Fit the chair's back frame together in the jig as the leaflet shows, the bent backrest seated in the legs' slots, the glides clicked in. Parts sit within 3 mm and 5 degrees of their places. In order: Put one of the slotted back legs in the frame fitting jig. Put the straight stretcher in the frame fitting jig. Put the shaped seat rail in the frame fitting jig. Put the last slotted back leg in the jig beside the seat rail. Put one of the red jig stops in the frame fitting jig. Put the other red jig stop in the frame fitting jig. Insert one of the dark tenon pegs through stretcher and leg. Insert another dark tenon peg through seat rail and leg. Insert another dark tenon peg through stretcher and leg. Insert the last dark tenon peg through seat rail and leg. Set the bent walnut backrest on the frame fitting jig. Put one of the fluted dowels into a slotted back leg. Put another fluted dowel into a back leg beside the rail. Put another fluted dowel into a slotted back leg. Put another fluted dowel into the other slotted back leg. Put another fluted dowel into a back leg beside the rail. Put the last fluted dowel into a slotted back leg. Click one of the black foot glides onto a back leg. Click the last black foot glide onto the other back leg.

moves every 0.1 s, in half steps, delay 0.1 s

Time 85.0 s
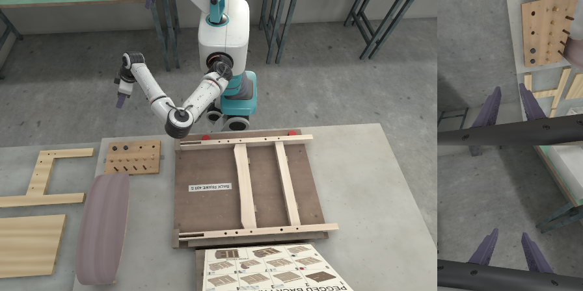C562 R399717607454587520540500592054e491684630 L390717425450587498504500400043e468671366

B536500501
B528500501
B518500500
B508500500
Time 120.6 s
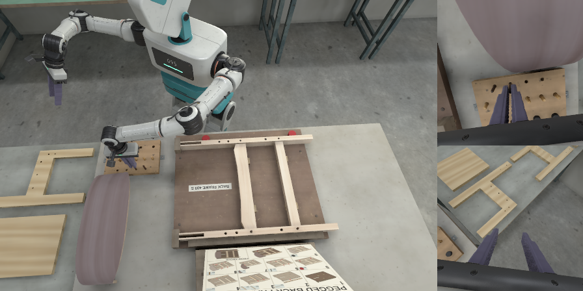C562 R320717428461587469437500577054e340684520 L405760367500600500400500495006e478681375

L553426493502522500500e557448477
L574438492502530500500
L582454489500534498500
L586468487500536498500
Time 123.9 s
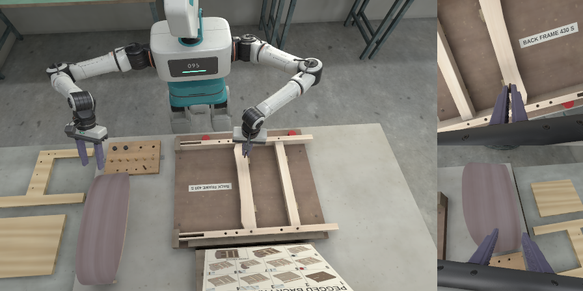C562 R388717343489587451402500521054e346684427 L538742376500600500400500504006e592670428

B500500537
R498500500 B500500526
R498500502 L498500500 B500500514
R496500501
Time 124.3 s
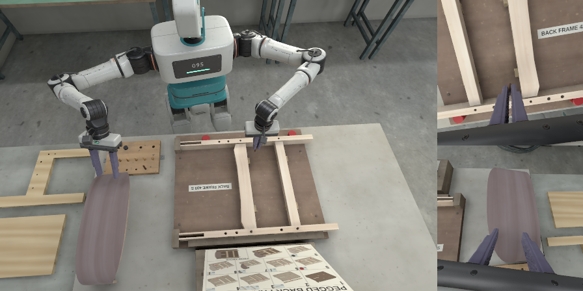C562 R400717337493587451401499513054e351684417 L546742381500600500400500495006e596670437

hold
hold
L500500498
hold
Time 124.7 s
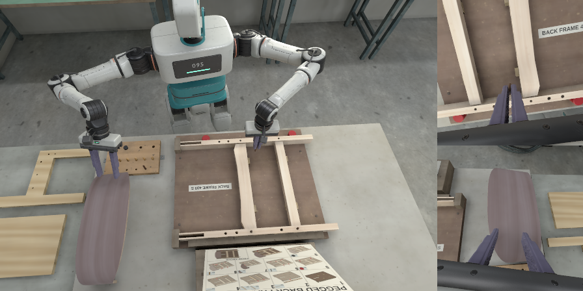C562 R400717337494587450401500512054e351684417 L546742381500600500400500495006e596670438

hold
L517490512500504500500
L535482525500508500500
L557484542500512500500
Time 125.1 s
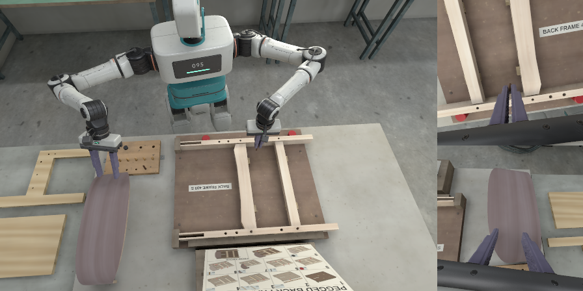C562 R400717337494587450401500512054e351684417 L549741383500600500400500497006e597670439

L574490552500516500500
L581500559500518500500
L581510559502518500500
L578520555502518498500
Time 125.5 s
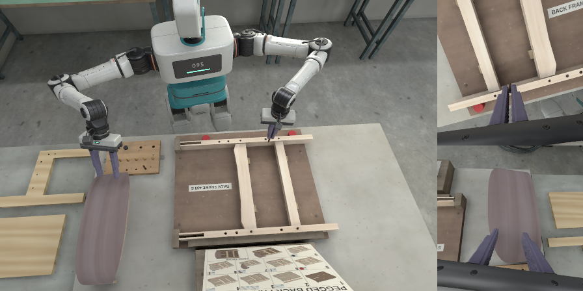C562 R400717337494587450401500512054e351684417 L565739394500600499400500509006e606673455

L568528549502516498500
L544532532500510500500
L522530517500506500500
L509518507
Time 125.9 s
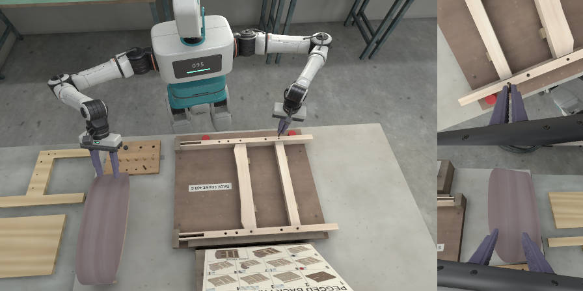C562 R400717337494587450401500512054e351684417 L577745403499600499402500519006e612678470

L502506500
hold
L500500500
L500502500
L502512500
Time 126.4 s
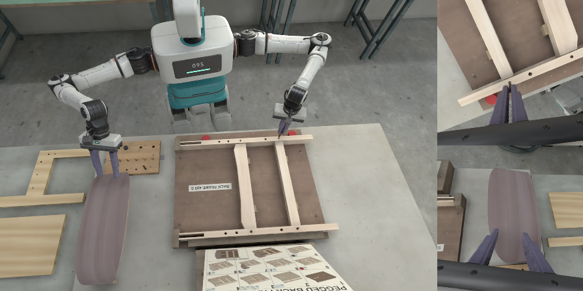C562 R400717337494587450401500512054e351684417 L578747404500600500402500520006e612679471

L502524500
L502528500498500500500
L500524500e500498502
L500526500
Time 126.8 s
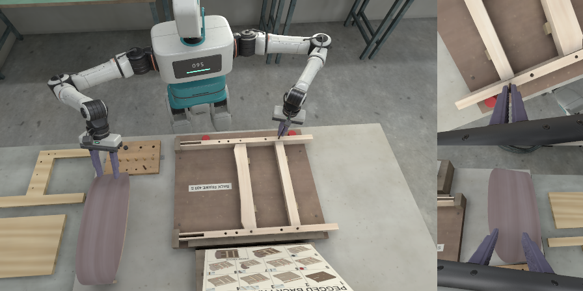C562 R400717337494587450401500512054e351684417 L578752404500600499402500520006e612680471

L502534502
L502538502
L502538502
L502536502
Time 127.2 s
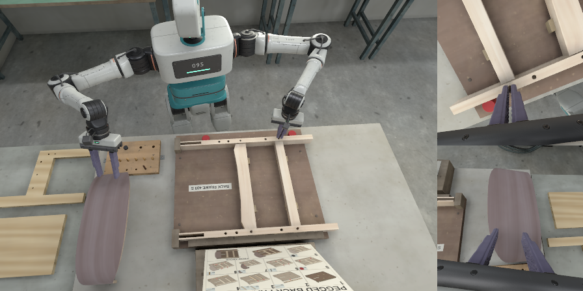C562 R400717337494587450401500512054e351684417 L578757404500600499402500520006e612681471

L501532504
L501522504
hold
hold
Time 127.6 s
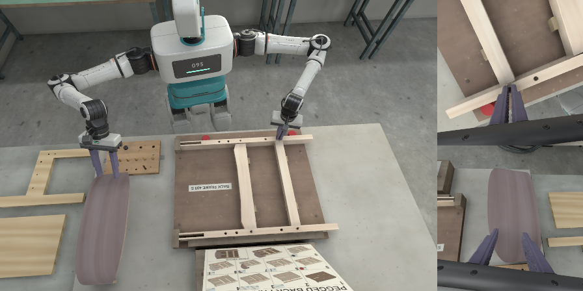C562 R400717337494587450401500512054e351684417 L578761404500600498402500520007e612682471

L502508502
L500502500500500500516
L500500500
hold
hold
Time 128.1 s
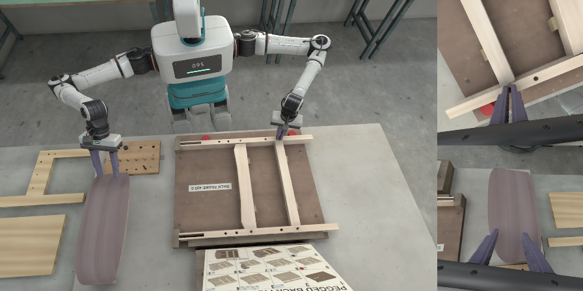C562 R400717337494587450401500512054e351684417 L578761404500600498402500520006e612682471

hold
hold
L500496500
L500484500
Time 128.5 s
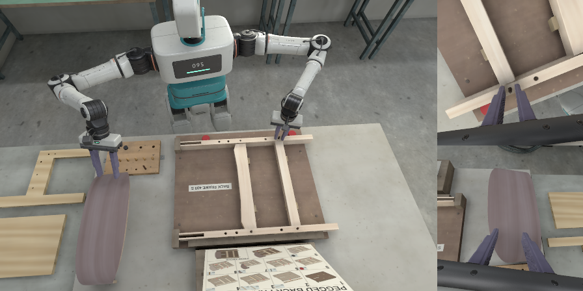C562 R400717337494587450401500512054e351684417 L578761404500600498402500520023e612682471

L500472500
L500472500502500500500
L500480500504500501500
L500490500
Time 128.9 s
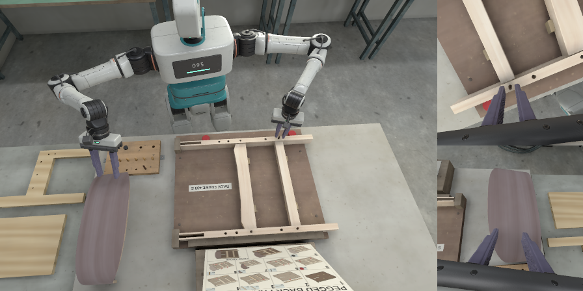C562 R400717337494587450401500512054e351684417 L578755404500600499402500520023e612681471

hold
hold
L500500500500500500478
hold
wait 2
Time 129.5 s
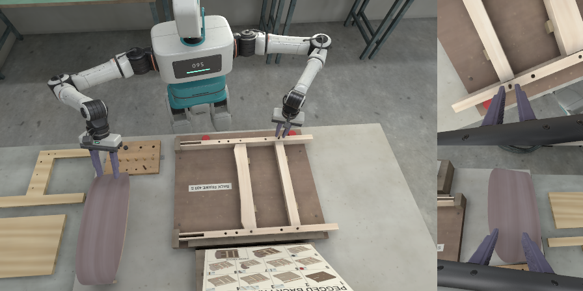C562 R400717337494587450401500512054e351684417 L578754404500600500402500520023e612681471

hold
hold
L500502500
L500508500
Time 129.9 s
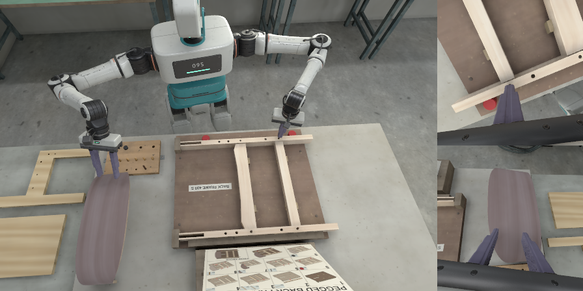C562 R400717337494587450401500512054e351684417 L578755404500600500402500520000e612681471

L500516500
L502520502
L502520502
L501522504
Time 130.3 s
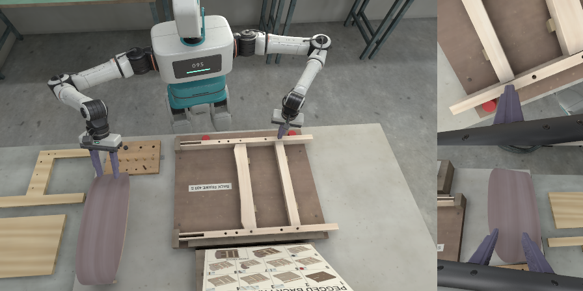C562 R400717337494587450401500512054e351684417 L578757404500600499402500520000e612681471

L501528504
L501530506
hold
hold
R509492509504492501500 L501506504502500500500
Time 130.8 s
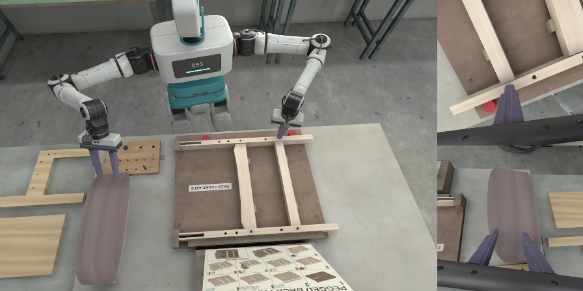C562 R399717337494587450401500512054e351684417 L578757404500600498402501520000e612682471

R517486522506484501470 L502480502500498500500
R522490535508476503500 L504442497498496500500
R524500546510470503500 L507408495496494499500e499472508
R526512550512466502500 L517398492492488497500
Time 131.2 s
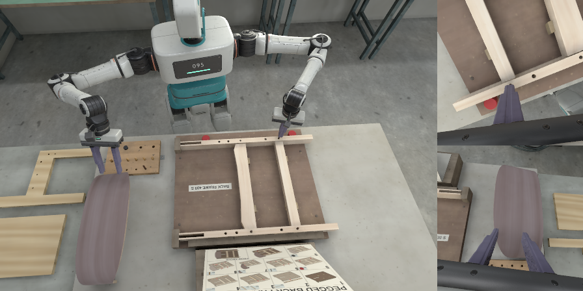C562 R403715341498588453400498501054e351683418 L579751403500600498402501519000e612681472

R528524550514464502500 L530400490488482496500
R529534552514464504500 L540412487486474496500
R529544552514466504500 L547426482484470496500
R527562552514466502500 L549442480482468496500
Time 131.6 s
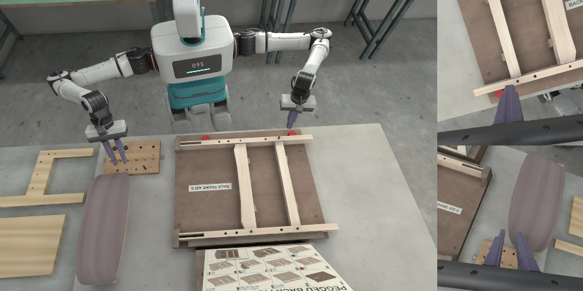C562 R409720353507592462403497474024e349684422 L584730401503599490400504505000e612676476

R526578550512468502500 L551454481480468495500
R521590541510472501500 L553464483480468495500
R516596532508478501500 L553470483483468494500
R511598522506486501500 L551478482483468494500
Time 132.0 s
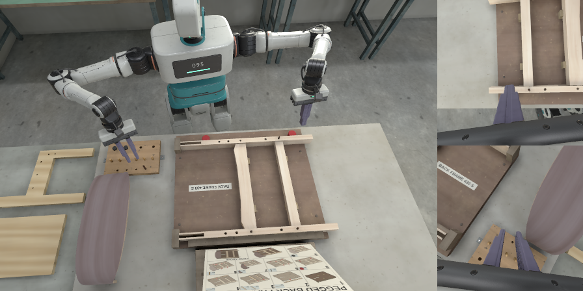C562 R414736363513595473412499452024e347686426 L596719397510597477402506480000e612676480

R506592513504492501500 L551484482480468495500
R503570508502494500500 L550488484480468495500
R501546504 L552492485482468496500
R500524502 L550496484483470494500
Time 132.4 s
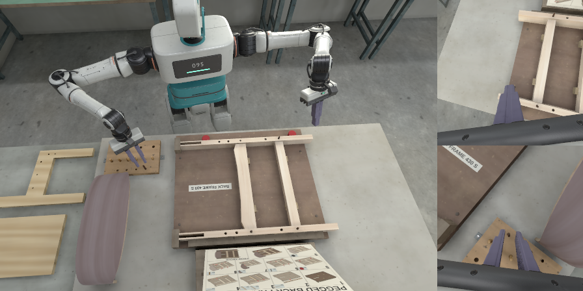C562 R416755367515596477417500445024e346688427 L607715394520593468410504456000e613678483

L546502486483472494500
L534508490486478496500
L523512495492486499500
L510508497496494499500
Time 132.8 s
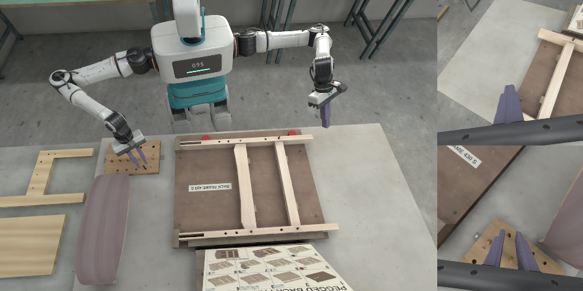C562 R416758367515596477417500445024e346689427 L617715391531587462422500437000e613680486

L504502499
hold
hold
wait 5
R500518500
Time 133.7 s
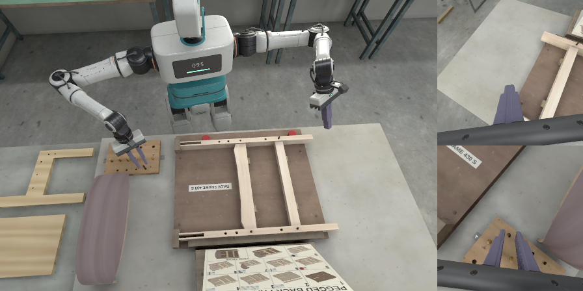C562 R416758367515596477417500445024e346689427 L618716390532587462423500436000e613680486

R500534500
R500536500
R500526500
R500514500
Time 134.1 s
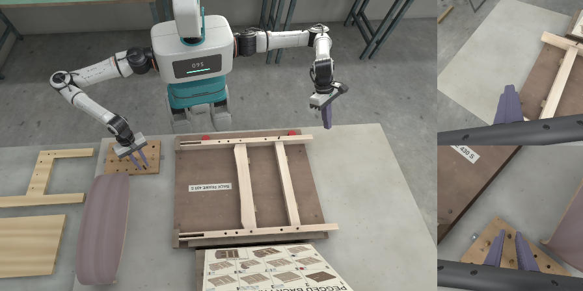C562 R416764367515596477417500445024e346689427 L618716390532587462423500436000e613680486

hold
hold
R498500500500500500476
hold
hold
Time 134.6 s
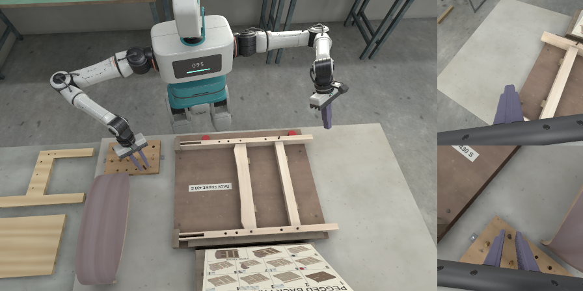C562 R416765367515596477417500445024e346690427 L618716390532587462423500436000e613680486

hold
hold
hold
hold
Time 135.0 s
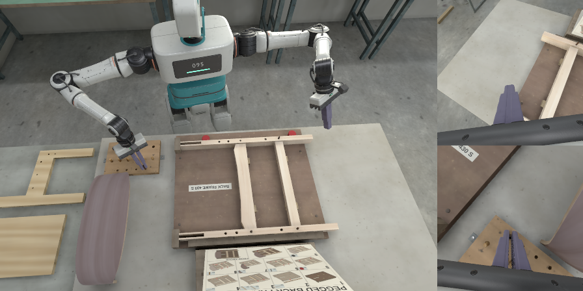C562 R416765367515596477417500445006e346690427 L618716390532587462423500436000e613680486

hold
R502478500
R506454501500498500500
R531440508500490500500
R562436518500480500500
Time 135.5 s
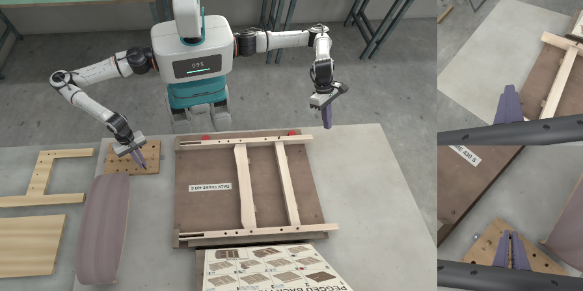C562 R417759367515596477417500444006e346689427 L618716390532587462423500436000e613680486

R589446526500472500500e528498439
R609462531500466500500
R619474534500462500500
R620480536502460498500
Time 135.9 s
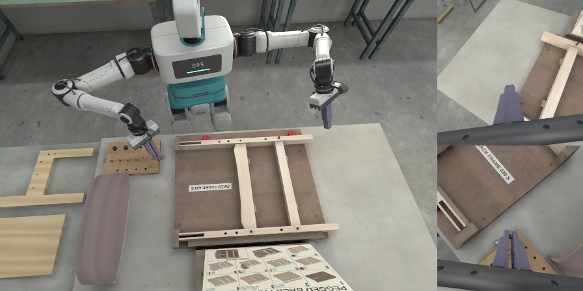C562 R438748373519596481432499426006e353689415 L618716390532587462423500436000e613680486

R620484536500460498500
R620488536500462498500e589496419
R620490536500462498500
R620492536500462498500
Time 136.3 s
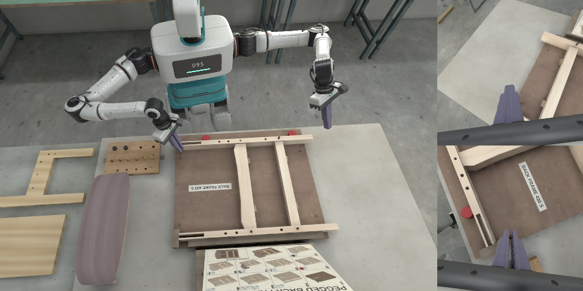C562 R464745381524596488457500410006e370690395 L618716390532587462423500436000e613680486

R620494538500460500500
R620494536500460500500
R620496536500460498500
R620498536500462498500
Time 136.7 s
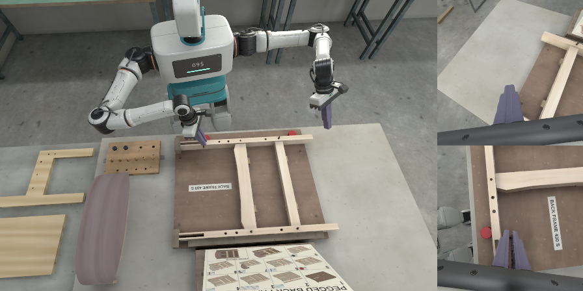C562 R494744390526597498490500401006e403690380 L618716390532587462423500436000e613679486

R618500536500462498500
R618504536498462498500
R612506535498462498500
R601508531500466498500
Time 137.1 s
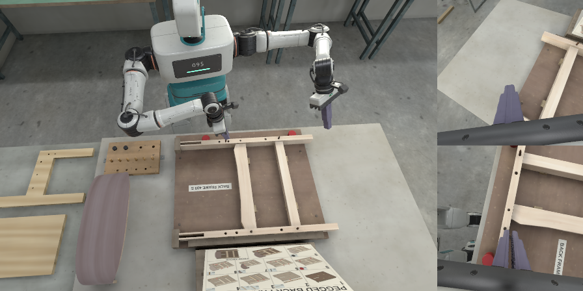C562 R516744397526597504515500401006e423690379 L618716390532587462423500436000e613679486

R576510522501476496500
R549512513501484496500
R524508503
hold
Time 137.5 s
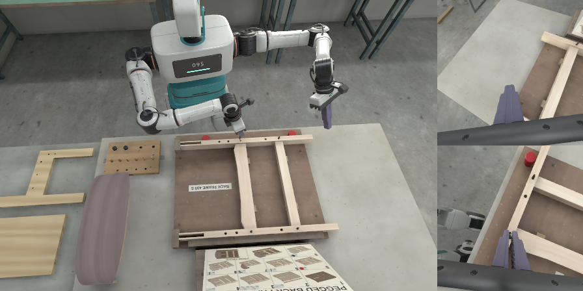C562 R531746401525596509532501405006e440691382 L618716390532587462423500436000e613679486

R500500500498500500500
hold
R500502500
R500512498
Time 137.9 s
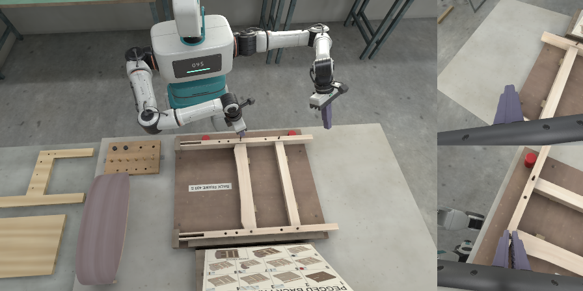C562 R531747401526596508532500405006e441691382 L618716390532587462423500436000e613679486

R500522498
R498524498
R498524498
R498528500
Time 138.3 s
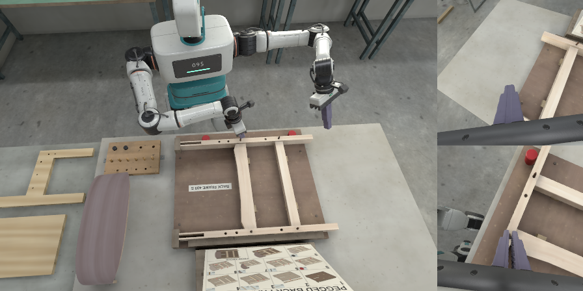C562 R531750401526596509532500405006e440693382 L618716390532587462423500436000e613679486

R498536500
R498542500
R496544499
R496542499
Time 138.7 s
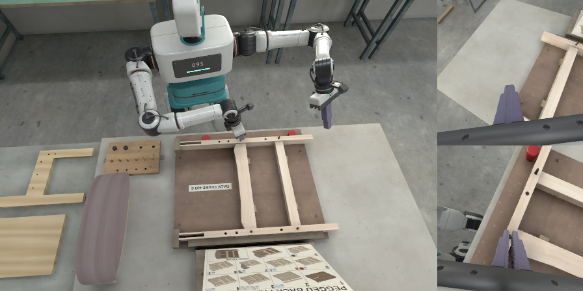C562 R531756401526596508532499405006e440696382 L618716390532587462423500436000e613679486

R496538499
R496528499
hold
hold
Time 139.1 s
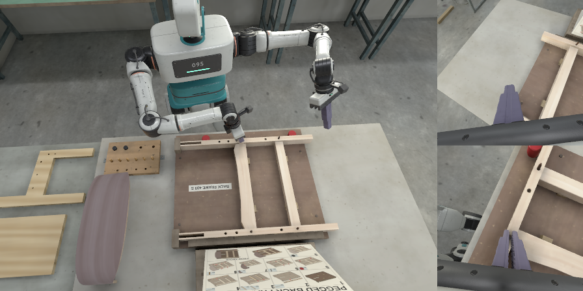C562 R531760401527596508532499405006e439698383 L618716390532587462423500436000e613679486

R498508500500500502500
R500502500500500500516
R500500500
hold
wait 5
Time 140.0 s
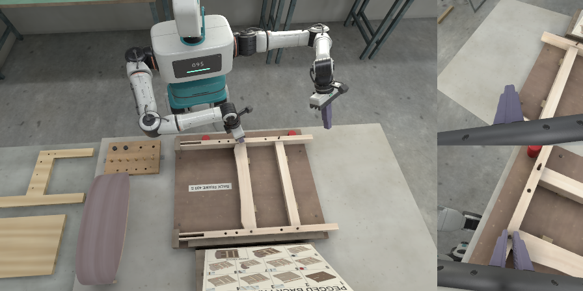C562 R531760401527596508532499405022e439698383 L618716390532587462423500436000e613679486

R500496500
R500482500
R498464498500500500540
R487448488
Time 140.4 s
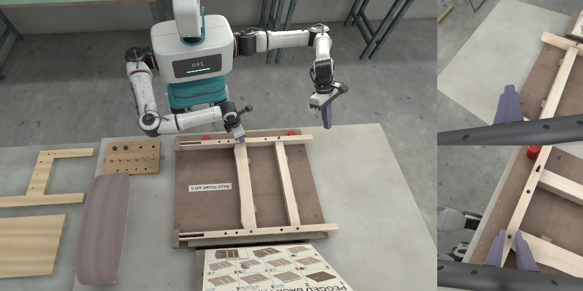C562 R531756401527596508532499405044e439696382 L618716390532587462423500436000e613679486

R477438475
R468434466
R465434459
R467440461
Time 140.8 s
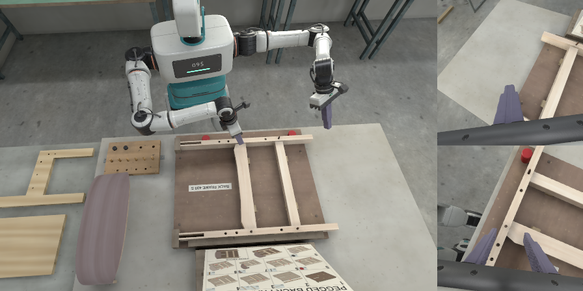C562 R526743395527596508532499405062e435691381 L618716390532587462423500436000e613679486

R470448466
R477462475
R486474484
R493488491
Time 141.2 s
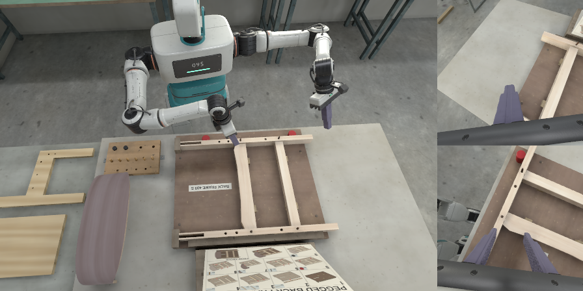C562 R520733389527596508532499405062e429685379 L618716390532587462423500436000e613679486

hold
hold
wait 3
R503500504502500498500
R507498511504500497500e502494500
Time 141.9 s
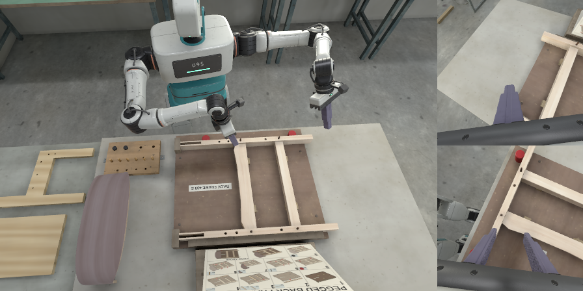C562 R520732388527596508532499405062e428684379 L618716390532587462423500436000e613679486

R512498520506502497500e500488500
R515498526511502493500e498486502
R520496535515504492500e496486499 Le498502500
R523492537519506490500e496484501
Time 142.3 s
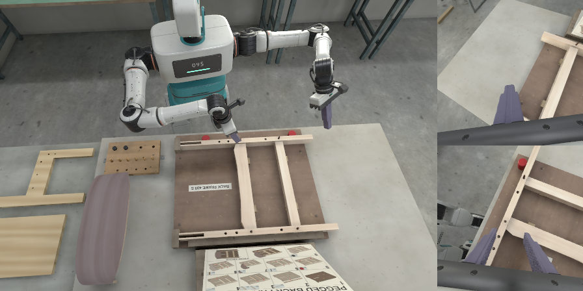C562 R522732393531594515531505405062e428683379 L618717390532587462423500436000e613680486

R528486544522508489500e494478501
R530486548526510487500e492480501
R532480551530514486500e490476501
R534478551534518486500e492478501
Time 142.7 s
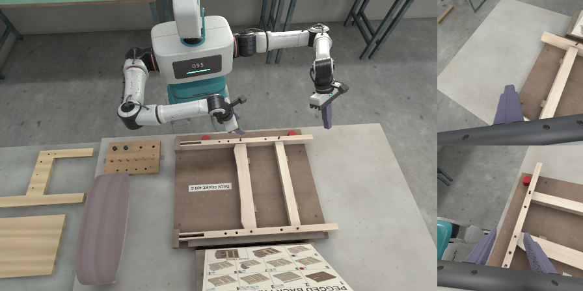C562 R529729403540587528525519405062e427678380 L618716390532587462423500436000e613680486

R538472547536522487500e492474503
R543466540538528487500e496476503
R547460526542534487500e489470505
R549456511544540486500e487464506
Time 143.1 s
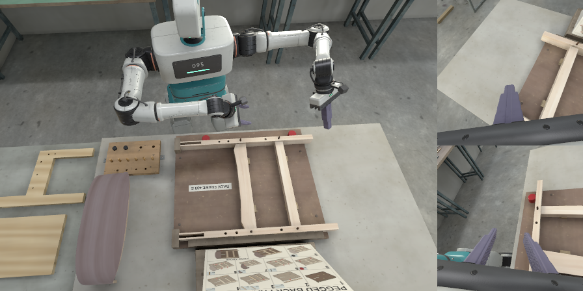C562 R538722413555572542510544411062e426673380 L618716390532587462423500436000e613679486

R550454490544546488500e487468506
R549454468546554488500e489470507
R546456440546562488500e485466508
R540462410546568488500e484460512
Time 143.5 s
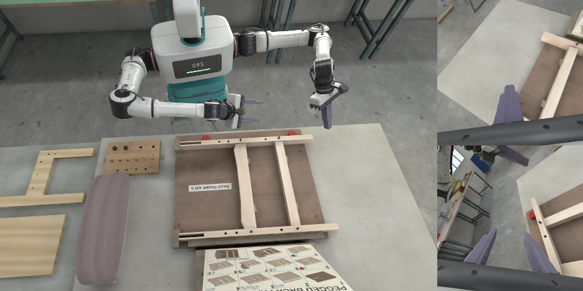C562 R549713408576552538485572432062e423665382 L618716390532587462423500436000e613679486

R528468383544574490500e486462512
R511478352540580489500e484466512
R491486327534584488500
R467500308526586487500
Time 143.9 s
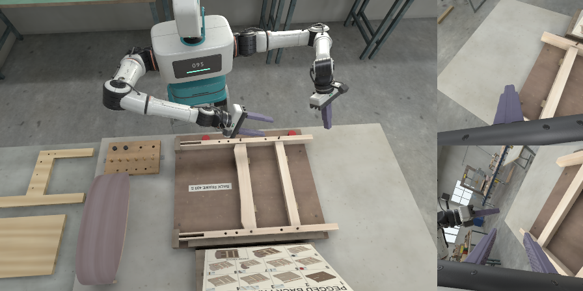C562 R552707375593537496463591480062e419656385 L618716390532587462423500436000e613679486

R446508301516586486500
R425520302505582491500e495512495
R406530312495578495500e498532488
R386544326490576499500e502542484
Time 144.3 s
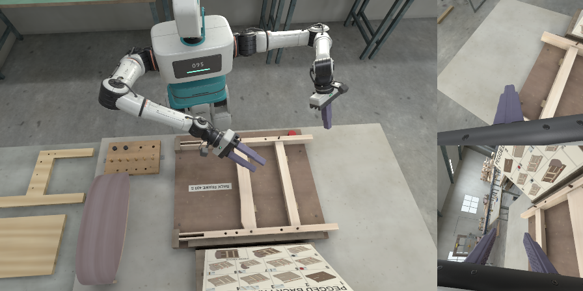C562 R539709337580532450466594506062e418656385 L618716390532587462423500436000e613679486

R370552342492576503500e506546485
R351556357493578509500e506546487
R333554373495580509500e514544488
R317544389495586505500e523538491
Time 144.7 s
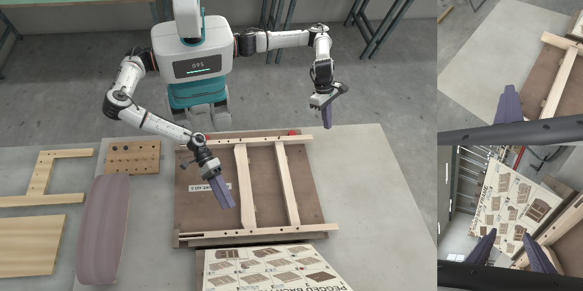C562 R508721304538530413470594519062e418666381 L618716390532587462423500436000e613679486

R310530408496590501500e535532495
R317512435494588497500e539526497
R333496466491584493500e542520500
R352490492489578492500e542518502
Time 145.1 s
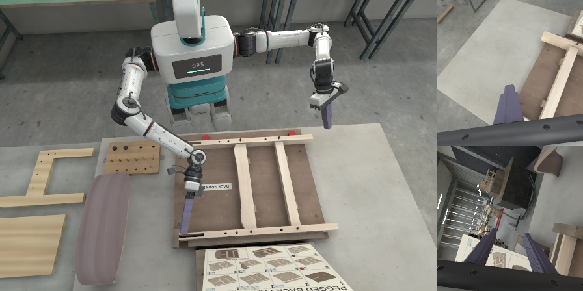C562 R468726286477527406488595530062e423672380 L618716390532587462423500436000e613679486

R371486511487572492500e540518503
R389484528487566494500e540518503
R408484538486560496500e533516506
R426482545486552496500e530514504
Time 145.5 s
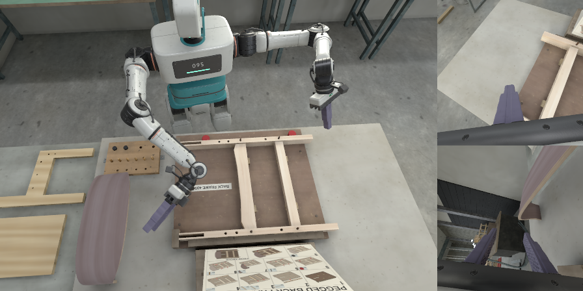C562 R438722291430520431509598520062e432676381 L618716390532587462423500436000e613679486

R439484548488548496500e526514505
R451486548490542497500e524514503
R464488544490536497500e522510505
R473490539492530499500
